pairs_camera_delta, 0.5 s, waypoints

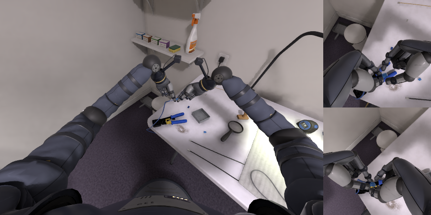R 92 -46 574, -72 64 28, 7 -33 94, 11, tips 15 28 125, 16 65 126, 6 44 74, -10 40 66, -21 39 60. L 67 -46 575, 45 85 29, -4 34 -94, 0, tips 16 -38 124, 17 -54 126, 6 -45 63, -10 -43 56, -22 -42 51. Base. Head 2 50. Camera 1323, 0 -65 -76

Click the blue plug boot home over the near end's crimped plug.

R: position x=-2 y=+0 z=-1 rotation rx=+0.1 ry=+0.0 rz=+0.0 grip=-8 thumb thumb_x=+0 thumb_y=+6 thumb_z=+0 index index_x=+0 index_y=-5 index_z=+0 middle middle_x=-1 middle_y=+0 middle_z=+0 ring ring_x=+0 ring_y=+0 ring_z=+0 little little_x=+0 little_y=+0 little_z=+0 | L: thumb thumb_x=+2 thumb_y=-10 thumb_z=-3 index index_x=+1 index_y=+11 index_z=-4 middle middle_x=+0 middle_y=+0 middle_z=+0 ring ring_x=+0 ring_y=+1 ring_z=+0 little little_x=+1 little_y=+1 little_z=+1 | base forward=+0 left=+0 turn_left=+0.0
